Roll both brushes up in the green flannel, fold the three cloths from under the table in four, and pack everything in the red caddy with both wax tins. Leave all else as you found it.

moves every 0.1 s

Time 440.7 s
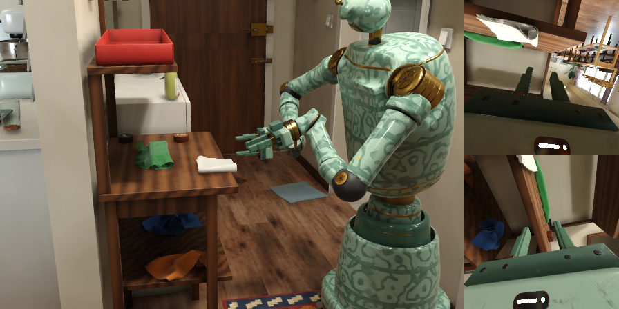C519 R501636673402504481496400499047e558602747 L511618610408534481520500402035e580628556

R503502485500500501500e493508489 L508502483517492499500
R502502485e494508489 L508502483516490499500
R503503485500500501500e495509489 L508502483516490498500
R503503485 L508503484515490498500
R503503485 L508504484515490498503
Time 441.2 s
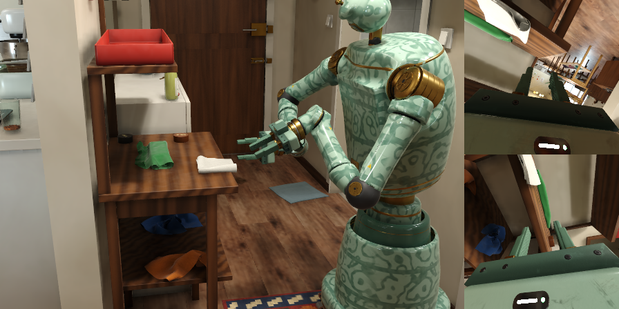C519 R502637666402503481497400499047e555607741 L515619602412543478536528411035e589633557

R502502484 L508505484515490498500
R502502484 L507505485515490498500e513507505
R502502484 L507505485515491499500e512506505
R503502484500500501500 L507505486514491499500e513507506
R503502483 L507505486514491499500
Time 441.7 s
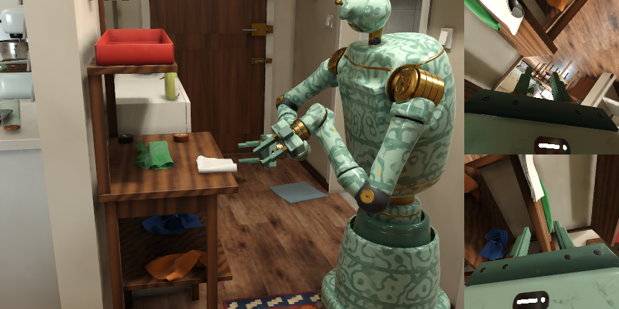C519 R503638658402503481498400499047e554612734 L518621594417551477549547427038e596637559

R503502483499500501503 L506505486514491498503
R503502484 L506506486514492498500
R503502484 L505506487513492498500
R503502484 L505506487512492499500
R502502484 L505506488512492499500
